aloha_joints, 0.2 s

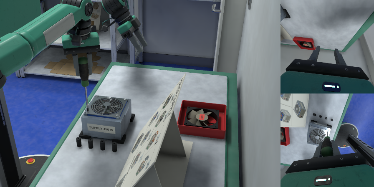R joints 95 49 -84 125 -82 96 141, 452 -185 262, 1 0 -100, -90 -44 -1, 29. L joints 93 51 -98 128 54 -75 79, 563 183 202, 57 -5 -82, 8 100 0, 50. Torso joints 680. Base. Camera 860 -1146 795, -19 84 -52, 98 22 0
[1.623, 0.886, -1.710, 2.229, 0.936, -1.312, 1.373, 0.46, 1.664, 0.855, -1.460, 2.190, -1.426, 1.679, 2.459, 0.26, 0.680, 0.000, 0.000, 0.000]

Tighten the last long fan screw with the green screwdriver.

[1.624, 0.885, -1.710, 2.228, 0.936, -1.312, 1.373, 0.46, 1.660, 0.858, -1.462, 2.191, -1.435, 1.671, 2.469, 0.00, 0.680, 0.000, 0.000, 0.000]
